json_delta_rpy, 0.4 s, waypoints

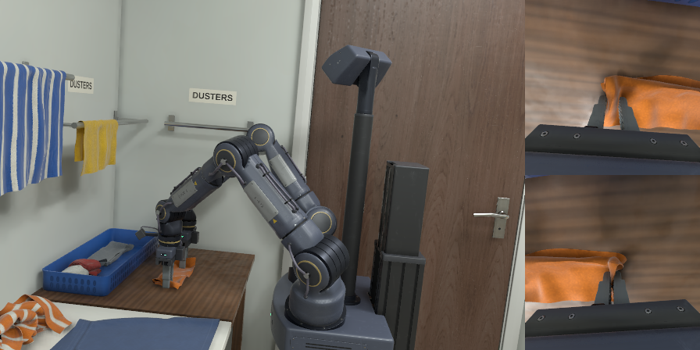R 495 -190 14, 0 5 -100, 0 -100 -5, 4. L 498 -16 14, 1 -5 -100, 0 -100 5, 20. Base. Camera 131 1373 552, 8 -99 -13, -99 -9 8

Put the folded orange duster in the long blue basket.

{"right": {"position": {"x": -0.7, "y": 0.8, "z": 0.6}, "rotation": {"roll": -0.1, "pitch": 0.2, "yaw": 0.0}, "grip": 0.00}, "left": {"position": {"x": -0.7, "y": -1.8, "z": 0.0}, "rotation": {"roll": -0.1, "pitch": 0.3, "yaw": 0.0}, "grip": 0.01}, "base": {"forward": -0.1, "left": -0.1, "turn_left": 0.0}}
